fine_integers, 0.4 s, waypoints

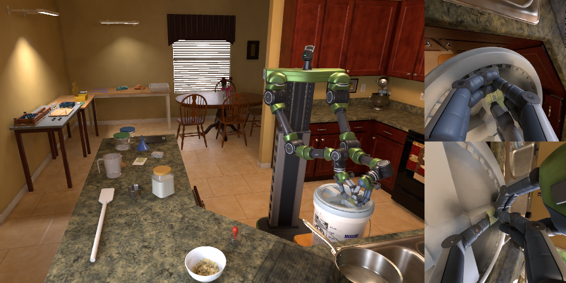R 708 94 1042, 74 27 -62, 58 21 79, 15, tips 0 -19 146, 12 14 147, -12 13 146. L 750 107 1029, 29 -39 -87, 5 -91 42, 0, tips 0 4 144, 12 -5 146, -12 -3 144. Base. Camera 2052 -714 1859, -94 3 -35, 3 100 1
70813,9433,104171,13990,20086,9761,1527,0,-1856,14610,1152,1421,14669,-1151,1340,14645,74990,10667,102939,26891,1566,3868,0,0,445,14381,1152,-460,14577,-1151,-255,14353,0,0,0

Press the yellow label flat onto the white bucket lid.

70513,9282,104378,13989,20087,9760,1598,0,-1817,14612,1152,1409,14596,-1151,1447,14685,74902,10587,102473,26895,1565,3844,0,0,365,14351,1152,-400,14572,-1151,-653,14599,14,-21,0
